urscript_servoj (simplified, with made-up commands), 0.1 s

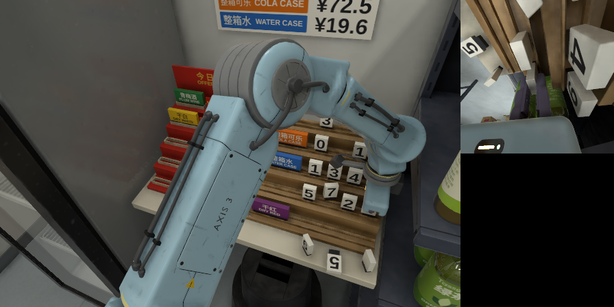R joints 8 48 -28 92 13 55 28, 569 -241 92, 0 0 -100, 100 1 0, 11. Torso joints 575. Base. Camera 78 -176 678, 63 36 -69, 41 -91 -11
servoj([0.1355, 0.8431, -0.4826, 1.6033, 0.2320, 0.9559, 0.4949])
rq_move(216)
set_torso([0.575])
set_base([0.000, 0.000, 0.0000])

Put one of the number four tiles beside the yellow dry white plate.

servoj([0.1315, 0.8288, -0.4891, 1.6000, 0.2175, 0.9756, 0.4955])
rq_move(230)
